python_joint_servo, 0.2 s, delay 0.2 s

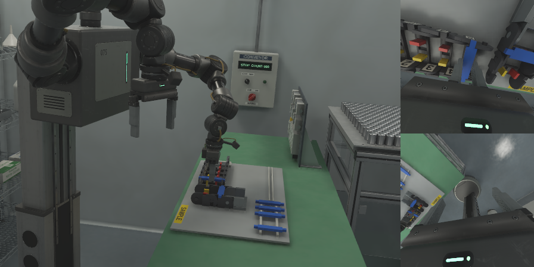R joints 131 41 -110 135 -74 27 -158, 390 -260 408, 0 0 -100, -33 -94 0, 110. L joints 70 60 -107 117 -62 -24 -25, 356 382 64, 0 0 -100, 22 -98 0, 21. Torso joints 930. Base. Camera 839 -1237 687, -31 92 -26, 94 33 6
right.servo_j([2.288, 0.720, -1.915, 2.355, -1.294, 0.471, -2.763])
right.gripper.move(0.110)
left.servo_j([1.221, 1.051, -1.872, 2.046, -1.088, -0.424, -0.436])
left.gripper.move(0.021)
torso.move(0.930)
base.move(0.000, 0.000, 0.000)

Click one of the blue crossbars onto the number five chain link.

left.servo_j([1.220, 1.052, -1.871, 2.045, -1.087, -0.423, -0.437])
left.gripper.move(0.035)
